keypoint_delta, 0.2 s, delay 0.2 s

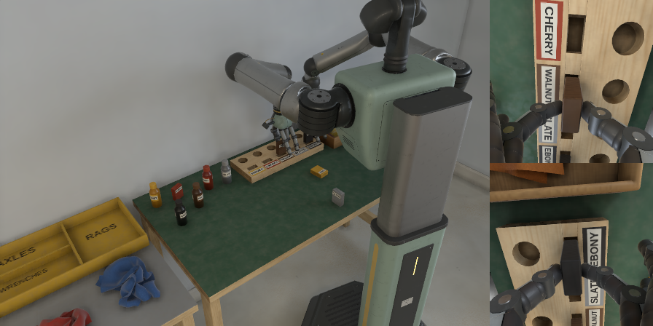R 227 990 1668, -1 100 0, 58 0 -82, 15, tips 0 -17 144, 23 78 145, 0 16 145, -23 85 142. L 97 989 1578, 0 100 0, -57 0 82, 15, tips 0 17 144, 23 -89 140, 0 -15 145, -23 -79 145. Base. Camera 1083, -3 57 82, 100 6 0

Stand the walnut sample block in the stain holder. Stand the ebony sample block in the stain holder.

R500509499509500489493500512t500511496i500500500m500483493r500500500 L500509500508501488492501511t500488496i500499499m500516494r500500500 B500500500
